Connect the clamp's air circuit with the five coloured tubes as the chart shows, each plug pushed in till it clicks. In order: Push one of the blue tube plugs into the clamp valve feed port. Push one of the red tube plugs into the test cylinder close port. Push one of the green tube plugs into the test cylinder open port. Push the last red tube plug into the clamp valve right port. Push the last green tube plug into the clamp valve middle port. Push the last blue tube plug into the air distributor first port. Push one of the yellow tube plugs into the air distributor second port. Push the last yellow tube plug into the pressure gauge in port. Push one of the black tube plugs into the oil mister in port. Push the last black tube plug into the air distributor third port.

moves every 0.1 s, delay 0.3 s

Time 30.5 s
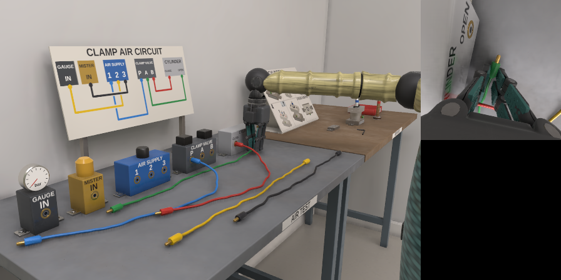C514 R542583569497600506582506442014e657530530

R512478500522485507500
R511482502522484504500
R511482503522482501500
R511484503519480496500
R512487504516479492500
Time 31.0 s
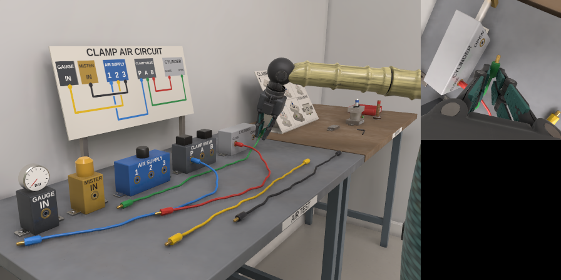C514 R548571569479590539591533473014e677529526

R511491506512478488500
R510493507509477485500
R508496507505477485500
R508501507503476485500
R507506508500475487500
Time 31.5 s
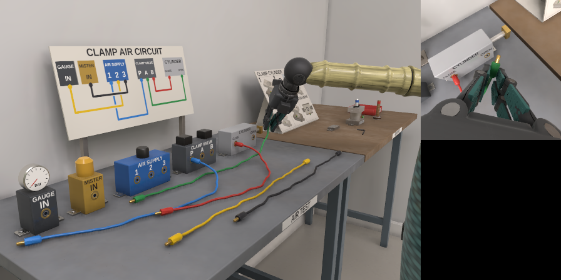C514 R554564572473581552596519520014e686528523

R505510508497474489500e503503499
R502516509494474491500e502507500
R500520508494476493500
R498524507495479495500
R496525506497484497500
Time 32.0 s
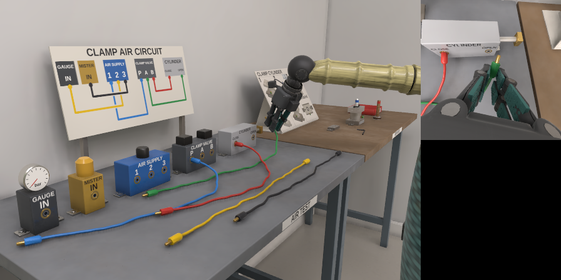C514 R557569577471588537579500562014e688529522

R496519504499490499500
R497512502500495499500
R499504500
hold
hold
